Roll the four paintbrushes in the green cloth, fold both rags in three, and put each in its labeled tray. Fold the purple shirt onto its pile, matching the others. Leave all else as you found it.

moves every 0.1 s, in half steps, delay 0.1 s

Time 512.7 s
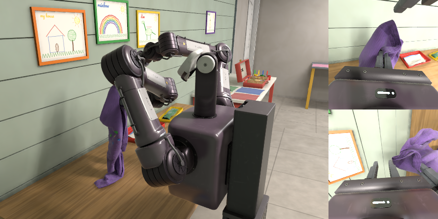C518 R448554550426549545542587475037e562534555 L452584538432526568571501570002e471528434

hold
hold
hold
hold
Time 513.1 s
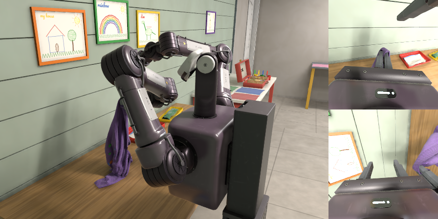C518 R448555552426550545543587474060e562535555 L452584538432526568571501570002e471528434

hold
hold
hold
R500498494
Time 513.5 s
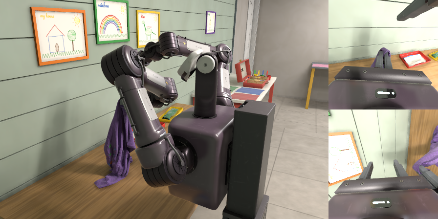C518 R448555552426550545543587474060e562535555 L452584538432526568571501570002e471528434

hold
hold
hold
hold
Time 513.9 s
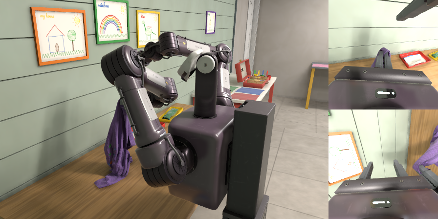C518 R448554551426550545543587474060e562535555 L452584537432526568571501570002e471528434

hold
hold
hold
hold
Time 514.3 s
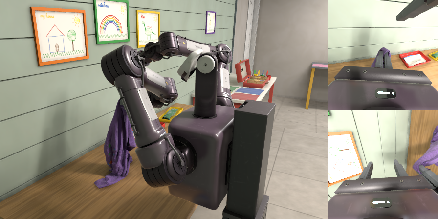C518 R448555551426550545543587474060e562535555 L452584538432526568571501570002e471528434

hold
hold
R512504504510492496490 L494492492500500498500e498498488
R522508511520482491500 L486484489498498496500
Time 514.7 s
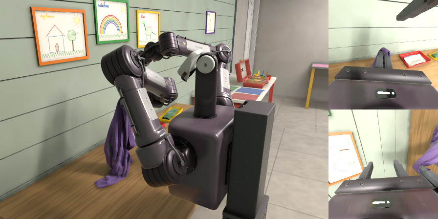C518 R448555551426550545543587474060e562535555 L452584538432526568571501570002e471528434

R529510515522480491500 L484482489496498496500
R527512515522480491500 L484482489496500496500
R524512513522480491500 L482482487496498496500
R524510513522480491500e523542535 L480482487498498494500
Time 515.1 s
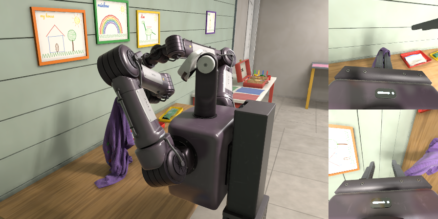C518 R454557555423548542550586494050e569540561 L449581536432530567571501571002e469528428

R526510513520480491500e521546537 L482482487498498496500
R527512515520480491500e521546533 L484484487496498496500
R526510513522480491500e519546529 L484482489496498496500
R526512513522480491500 L484482489498498496500
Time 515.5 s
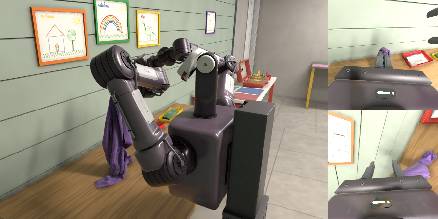C518 R459560559420547537555582516050e575550568 L444578533432534565570500572002e466528424

R526512513522480491500 L482482487498498496500
R524510513522480491500 L482482487496498496500e476510487
R522512509522480491500e515544519 L484482487496498496500e470516491
R518516505522480491500e511544518 L482480487498498496500
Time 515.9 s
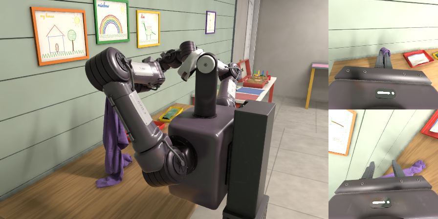C518 R465563563417546532556574538050e581559572 L441574531433538564569500573002e463529420

R512518500522480495500e513544516 L482478487498498496500
R506518492522480499500e513542514 L484474487498500498500
R501520484524480503500e512538508 L486472487498500498500
R497522480524480503500e514538507 L484470487498498496500
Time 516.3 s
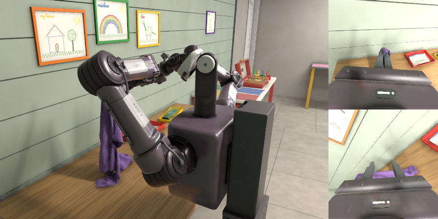C518 R467567563414544527551564558050e583569576 L436569529434542562568500573002e460530416

R495522480524480503500e512538506 L484470487498498496500
R495522480524480503500e512540506 L484470487498498498500
R495522480524480503500 L482470487498498498500
R495524480524480503500 L484470487498500498500
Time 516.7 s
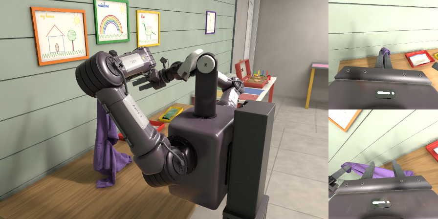C518 R466572560410538521539552576050e586578577 L433563527434545561567499574002e460530414

R495524478524480503500 L484470487498500498500
R497522478524480503500 L484470487498498498500
R497524478524478503500 L484472487498498496500
R497524480526478503500 L484470487498498496500
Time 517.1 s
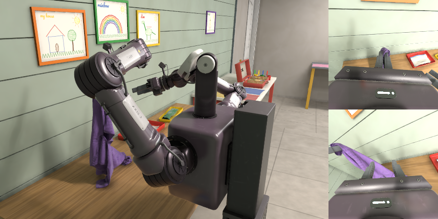C518 R465577556406532514526537589050e590585577 L429557525435547559567500574002e460530411

R495524480526480503500 L484470487498498498500
R495524478524480503500 L484470487498498498500
R497522478524480503500 L482470487498498498500
R497524478524480503500 L484470487498500498500
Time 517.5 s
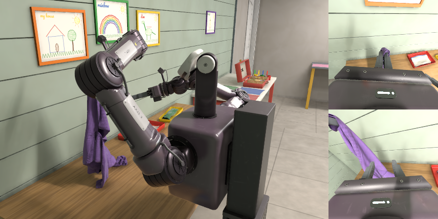C518 R464583552404528504510520597050e594592575 L425551523435550558566500575002e461530411

R497524478524480503500 L484472487498500498500
R499522480522480503500 L484472487498498498500
R499514486514488501500 L490482490
hold
